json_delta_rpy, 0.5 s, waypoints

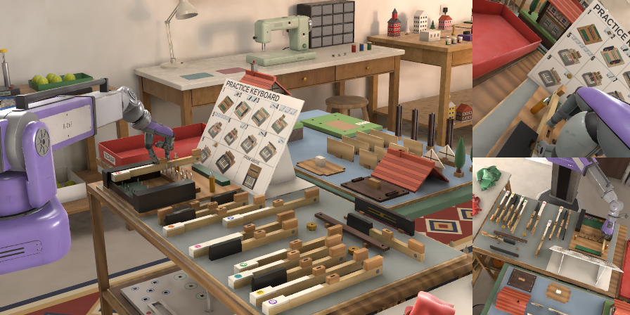R 561 551 87, 2 -2 -100, 99 11 2, 5, tips 15 29 122, 16 65 123, 7 33 70, -8 29 64, -17 31 57. Base. Camera -64 -1280 714, 41 86 -31, 90 -44 -4

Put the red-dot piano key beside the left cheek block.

{"arm": {"position": {"x": 0.0, "y": -0.3, "z": -11.8}, "grip": 0.00, "thumb": {"thumb_x": 0.7, "thumb_y": 9.3, "thumb_z": -2.8}, "index": {"index_x": 1.2, "index_y": -9.7, "index_z": -2.1}, "middle": {"middle_x": 0.0, "middle_y": 0.2, "middle_z": -0.3}, "ring": {"ring_x": -0.4, "ring_y": 0.2, "ring_z": -1.6}, "little": {"little_x": 1.0, "little_y": -0.8, "little_z": 1.5}}}
